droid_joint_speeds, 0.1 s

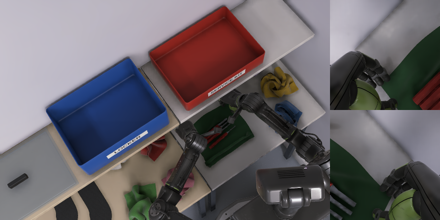R joints 20 17 -17 99 17 -76 9, 527 -178 29, 0 0 -100, 98 21 0, 32, tips 15 23 125, 21 70 126, 4 70 125, -12 71 122, -27 72 109. L joints 47 20 -67 93 20 -75 57, 519 29 27, 0 0 -100, -99 14 0, 32, tips 15 -23 124, 21 -70 126, 4 -70 125, -12 -71 122, -28 -73 109. Torso joints 428. Base. Camera -57 321 1932, 36 -13 -92, -55 -83 -10

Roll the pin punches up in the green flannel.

[0.00, 0.00, 0.00, -0.02, 0.00, 0.02, -0.01, 0.67, 0.000, 0.000, 0.000, 0.000, 0.000, 0.000, 0.000, 0.000, 0.000, 0.000, 0.000, 0.000, 0.000, 0.000, 0.000, 0.00, 0.00, 0.00, 0.00, 0.00, 0.00, 0.00, 0.67, 0.000, 0.000, 0.000, 0.000, 0.000, 0.000, 0.000, 0.000, 0.000, 0.000, 0.000, 0.000, 0.000, 0.000, 0.000, 0.000, 0.000, 0.000, 0.00]
